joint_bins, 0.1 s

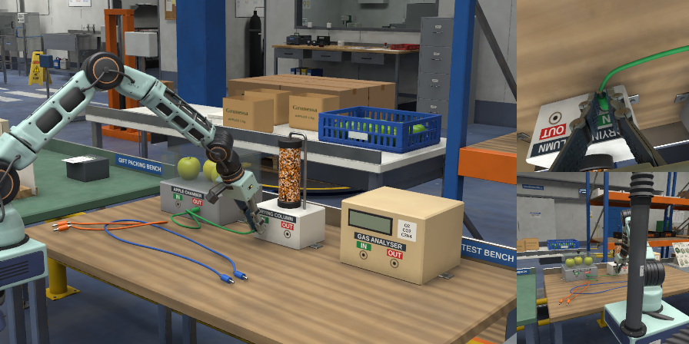R joints 14 45 -14 87 44 28 -56, 685 -221 51, 49 -1 -87, 2 100 0, 14. Torso joints 287. Base. Camera -741 -1525 651, 72 66 -22, 67 -74 0

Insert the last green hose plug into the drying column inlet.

128 128 128 128 128 128 128 1 128 128 128 128
